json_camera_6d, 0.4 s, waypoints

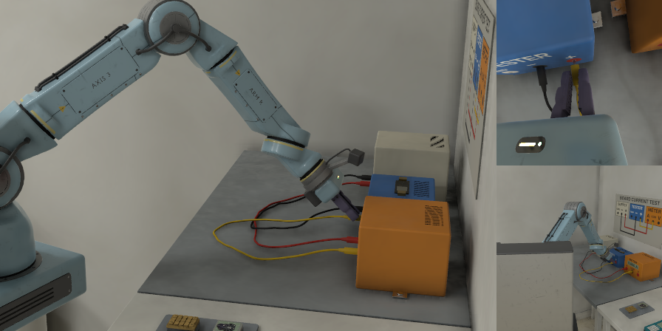R 205 95 1614, 68 72 8, -20 29 -94, 10. Base. Camera 1417, 1 -95 -30
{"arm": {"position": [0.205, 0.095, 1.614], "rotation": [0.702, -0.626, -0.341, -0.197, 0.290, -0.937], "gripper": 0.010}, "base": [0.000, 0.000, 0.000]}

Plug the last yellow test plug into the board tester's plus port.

{"arm": {"position": [0.217, 0.097, 1.612], "rotation": [0.700, -0.627, -0.342, -0.197, 0.290, -0.936], "gripper": 0.000}, "base": [0.000, 0.000, 0.000]}
